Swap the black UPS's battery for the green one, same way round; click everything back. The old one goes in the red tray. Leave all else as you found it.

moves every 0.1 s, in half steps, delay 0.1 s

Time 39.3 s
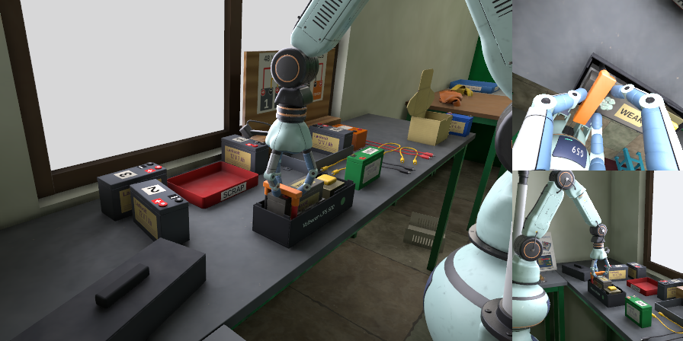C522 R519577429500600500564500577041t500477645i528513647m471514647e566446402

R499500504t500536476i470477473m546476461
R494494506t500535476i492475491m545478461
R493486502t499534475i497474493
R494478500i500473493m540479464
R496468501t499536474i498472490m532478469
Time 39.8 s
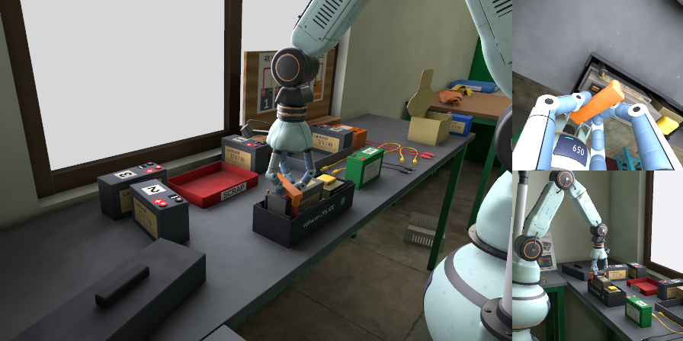C522 R520577429501600499564500577016t500481644i497511636m486509642e567445401

R497454501t500535476i482478476m532479468
R497444501i479478473
R498454499
R497468497
R495456496
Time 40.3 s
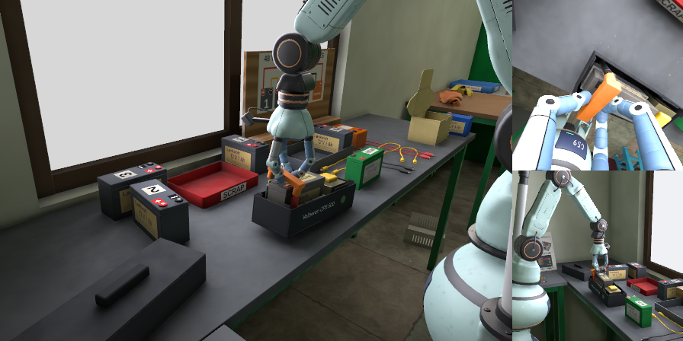C522 R520570429500600500564500577015t500482644i502513639m492513642e571443399

R495456496
Rt500537474i475474471m531475466
R501510498
R499512502
Rt500539472i476476472m531477467
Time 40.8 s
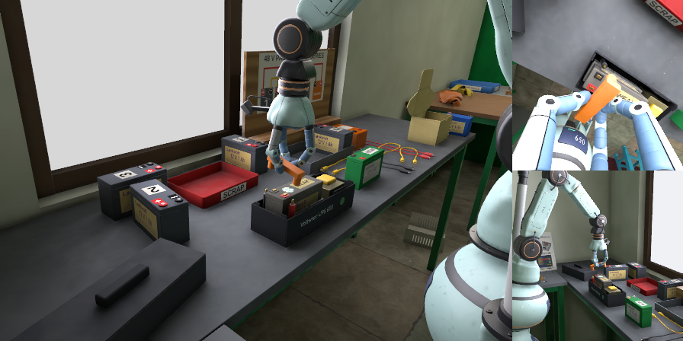C522 R519565429500600500564500577014t500480645i502512639m492510641e573442397

R498500495500498500500
R471500475498492499500
R440500453497484497500
R423510436496476494500
R418510433496470494500
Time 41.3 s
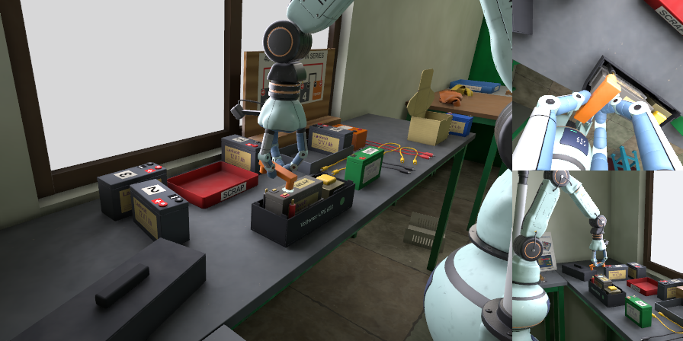C522 R513566424501600499559500580014t500480645i501511639m492510641e569443397

R416504432493468495500i476476474m532478468
R416498432493466495500
R419498431494466494500
R417500430494464492500
R416500432494464492500
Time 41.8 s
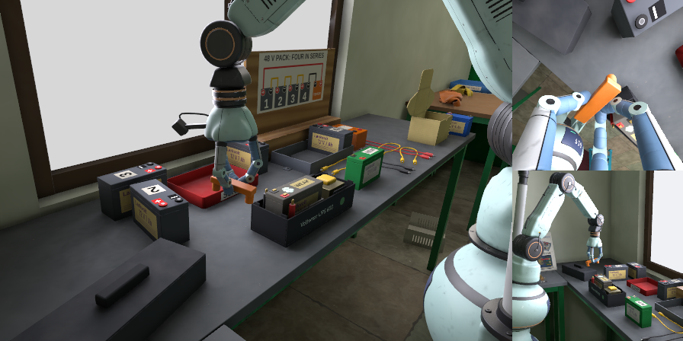C522 R490567405509600496533501594014t500480645i501511639m492510642e553451394

R418502433496466492500
R421514436496468492500
R428530440498470495500
R449554458498476495500
R474568478499482497500
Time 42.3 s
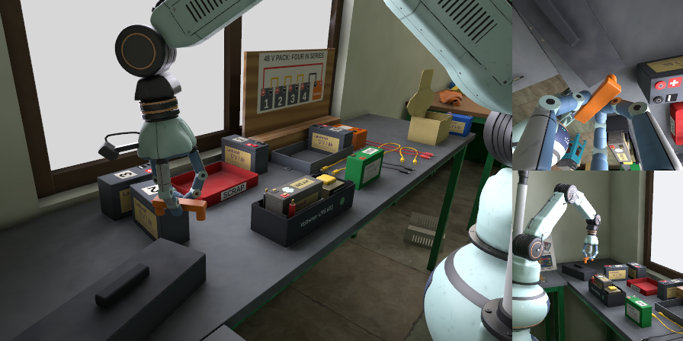C522 R469570388518598497502503600014t500480645i501511639m492510642e534466387

R490548492498490499500
Rt500539470i477476473m532479468
hold
hold
R500518500
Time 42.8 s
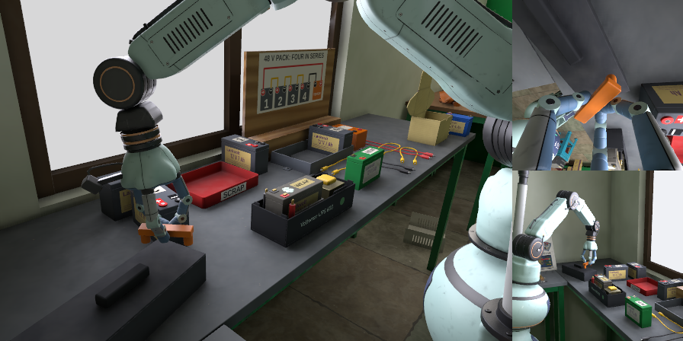C522 R465580385520598497493504600014t500480645i501512639m492511642e527473385

R500534500
R499534502
R499522502
R500512500
hold
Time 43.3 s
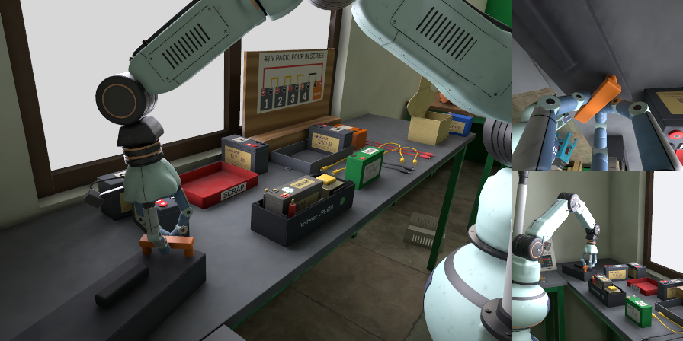C522 R465586385520598497494504600014t500480645i501512639m492511642e525476386

hold
R500504500
R500506500
hold
hold
R500510500
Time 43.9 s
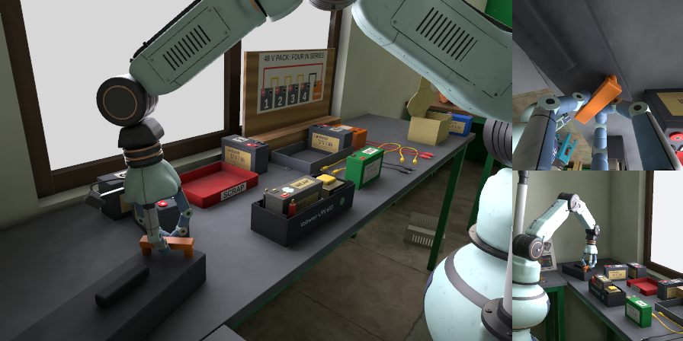C522 R465586385520598497494504600014t500481645i501512639m492511642e525476386

R500512500i477475474m532479469
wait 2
Rt500522488i486487489m519488487
Rt500500501i499500500m501500500
Rt500498500i502501500m499501500
Rt500496500i504501501m497501500
Rt500489500i514505503m490504501
